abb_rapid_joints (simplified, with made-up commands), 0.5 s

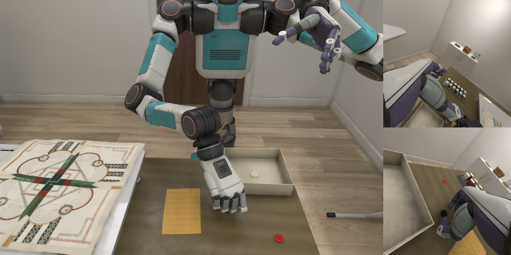R joints 55 16 -46 83 38 -70 10, 645 -8 752, 0 1 -100, 84 54 0, 11, tips 18 27 104, 17 68 106, 6 37 87, -8 31 78, -18 32 70. L joints 70 51 -35 139 43 -92 133, 524 130 1104, 57 -70 -42, -73 -67 13, 93, tips 15 10 122, 21 -103 119, 4 -105 123, -13 -106 119, -28 -101 98. Torso joints 287. Camera 1101 -67 1273, -84 -5 -54, -6 100 -1
T_ROB_R: MoveAbsJ [55.4,16.4,-45.8,82.6,37.8,-70.4,10.1], v10, fine, tool0;
T_ROB_R: g_MoveTo 10.7;
T_ROB_R: Set_thumb [17.8,26.6,103.9];
T_ROB_R: Set_index [17.5,68.1,105.5];
T_ROB_R: Set_middle [6.0,36.6,86.6];
T_ROB_R: Set_ring [-8.4,31.3,78.4];
T_ROB_R: Set_little [-18.1,32.3,70.0];
T_ROB_L: MoveAbsJ [70.4,50.7,-34.6,139.0,43.2,-91.9,133.3], v10, fine, tool0;
T_ROB_L: g_MoveTo 93.1;
T_ROB_L: Set_thumb [15.0,9.7,122.0];
T_ROB_L: Set_index [21.2,-103.4,119.1];
T_ROB_L: Set_middle [4.0,-104.9,122.9];
T_ROB_L: Set_ring [-12.6,-105.6,119.4];
T_ROB_L: Set_little [-28.4,-101.5,98.4];
Set_torso [287.4];

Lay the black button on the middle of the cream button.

T_ROB_R: MoveAbsJ [55.1,15.7,-46.1,80.7,37.5,-68.8,9.4], v30, fine, tool0;
T_ROB_R: g_MoveTo 10.4;
T_ROB_R: Set_thumb [17.8,26.5,103.9];
T_ROB_R: Set_index [17.3,68.1,105.5];
T_ROB_R: Set_middle [5.8,35.9,86.1];
T_ROB_R: Set_ring [-8.4,31.7,77.3];
T_ROB_R: Set_little [-18.0,32.4,70.5];
